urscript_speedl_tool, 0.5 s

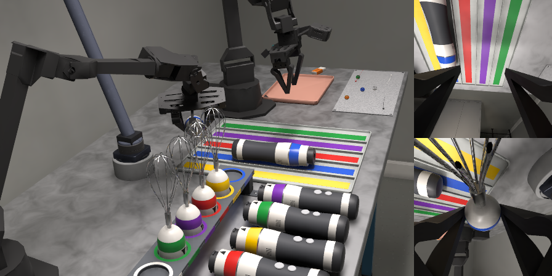R -69 479 1127, -3 86 50, -100 0 -6, 46. L 176 424 1211, 14 99 -8, 39 2 92, 66. Camera 588, -3 41 91, 100 8 0

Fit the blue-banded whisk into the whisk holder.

speedl(in_tool([0.034, -0.085, -0.044, -0.02, 0.69, -0.15]), a=5) # right
rq_move(95) # right
speedl(in_tool([0.000, 0.000, 0.000, 0.00, 0.00, 0.00]), a=5) # left
rq_move(2) # left
